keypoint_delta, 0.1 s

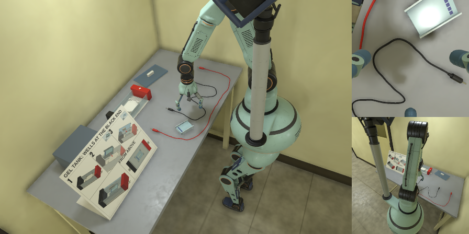R -19 970 974, 1 100 1, -89 1 46, 106, tips 0 -61 147, 53 31 147, -53 31 147. Base. Camera 1078, -7 74 67, 100 9 0

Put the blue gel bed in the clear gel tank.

R483514470489500472510500521t500500500i500500500m500500500 B500500500
